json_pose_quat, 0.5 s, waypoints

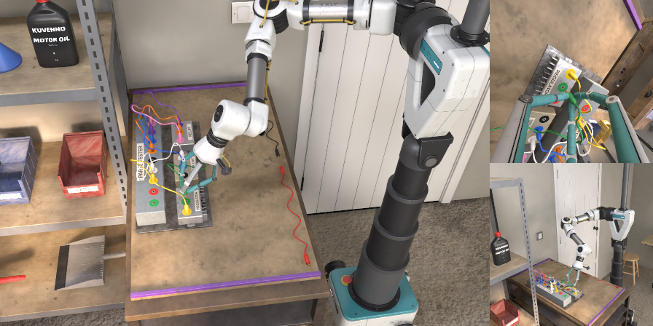R 675 -49 105, 46 -1 -89, 89 -1 46, 9, tips 0 -12 198, 9 6 198, -9 5 198. Base. Camera 682 1005 1229, -12 -71 -70, -99 15 2
{"arm": {"position": [0.675, -0.049, 0.105], "rotation": [0.171, 0.690, 0.684, 0.165], "gripper": 0.009, "thumb": [0.000, -0.012, 0.198], "index": [0.009, 0.006, 0.198], "middle": [-0.009, 0.005, 0.198]}, "base": [0.000, 0.000, 0.000]}

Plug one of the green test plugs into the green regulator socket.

{"arm": {"position": [0.673, -0.050, 0.079], "rotation": [0.225, 0.676, 0.674, 0.197], "gripper": 0.000, "thumb": [0.000, 0.000, 0.194], "index": [-0.010, -0.006, 0.190], "middle": [0.010, -0.006, 0.190]}}
